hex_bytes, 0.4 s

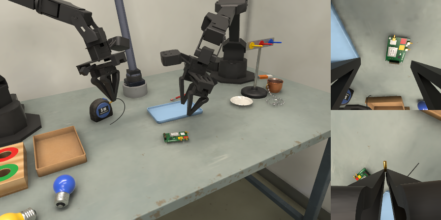R -146 253 592, 27 95 -13, -81 30 50, 2. L 47 302 624, -35 94 -1, 18 5 -98, 66. Camera 394, -2 45 89, 100 4 0

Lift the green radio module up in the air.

6E19706649D871B4B9FFF6A48F393F7DF7E9804000
